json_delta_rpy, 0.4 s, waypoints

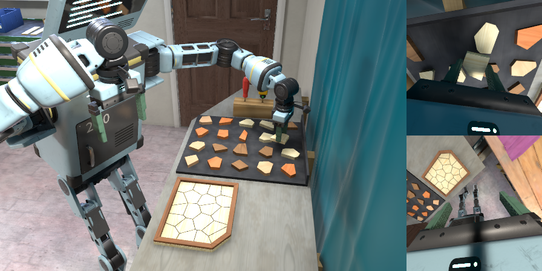R 399 -167 446, 0 0 -100, 0 -100 0, 110. L 482 523 86, 0 1 -100, 14 -99 -1, 53. Base. Camera 998 -584 877, -54 64 -55, 78 63 -3

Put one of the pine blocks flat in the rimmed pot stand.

{"right": {"position": {"x": -0.3, "y": 0.0, "z": 0.8}, "rotation": {"roll": 0.0, "pitch": -0.1, "yaw": 0.0}}, "left": {"position": {"x": -12.2, "y": -154.5, "z": -0.1}, "rotation": {"roll": -0.7, "pitch": 0.0, "yaw": -18.0}, "grip": 0.43}}
